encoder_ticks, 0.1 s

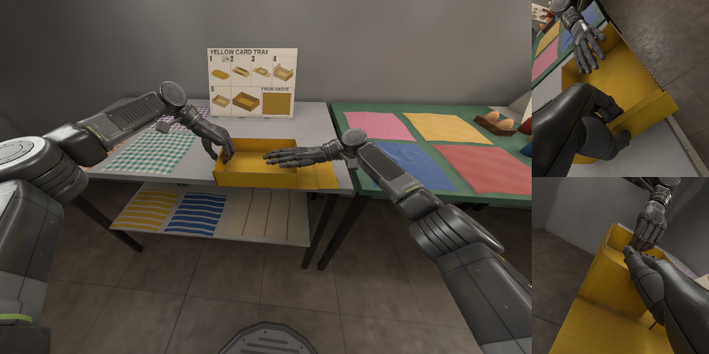R joints 77 19 -58 52 121 -74 -67, 595 -19 835, -15 46 -87, 5 89 46, 26, tips 51 106 74, 26 140 101, 4 153 102, -18 145 97, -40 123 85. L joints 103 38 -93 58 128 -78 -72, 606 217 883, 0 0 -100, -2 100 0, 6, tips 16 -40 123, 21 -60 125, 4 -61 125, -12 -60 122, -28 -60 110. Torso joints 183. Base. Head 6 36. Camera 162 10 1267, 70 9 -71, 10 -99 -2
2920,2269,1389,2641,3426,1205,1282,26,51,106,74,26,140,101,4,153,102,-18,145,97,-40,123,85,3223,2480,992,2713,3501,1160,1232,6,16,-40,123,21,-60,125,4,-61,125,-12,-60,122,-28,-60,110,183,0,0,2048,2117,2457

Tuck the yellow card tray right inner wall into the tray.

2917,2267,1389,2636,3426,1204,1279,27,51,105,74,27,143,97,4,153,102,-18,145,97,-40,123,85,3220,2480,991,2713,3500,1162,1231,0,16,-46,121,20,-57,124,4,-59,124,-12,-59,121,-27,-59,109,183,0,0,2048,2117,2457
